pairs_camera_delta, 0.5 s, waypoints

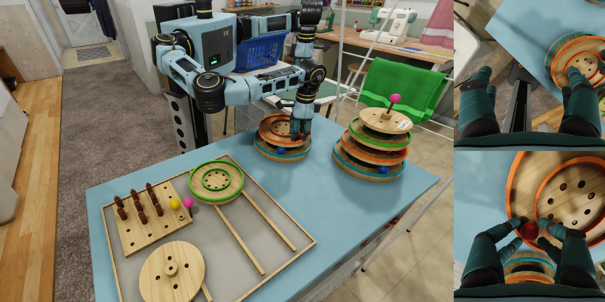R 257 -62 779, 4 77 63, 11 -63 77, 25, tips 19 -21 131, 19 21 131, -19 21 131, -19 -20 131. L 298 -307 887, 3 77 63, -23 62 -75, 112, tips 19 66 131, 19 -66 131, -19 -66 131, -19 66 131. Base. Camera 555, -3 -77 -63

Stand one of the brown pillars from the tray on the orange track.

R: position x=-11 y=-20 z=-25 rotation rx=-0.1 ry=+0.7 rz=+0.4 grip=+2 thumb thumb_x=+0 thumb_y=-1 thumb_z=+0 index index_x=+0 index_y=+1 index_z=+1 middle middle_x=+0 middle_y=+0 middle_z=+1 ring ring_x=+0 ring_y=-3 ring_z=+0 | L: position x=+0 y=+0 z=+0 rotation rx=+0.0 ry=+0.0 rz=+0.0
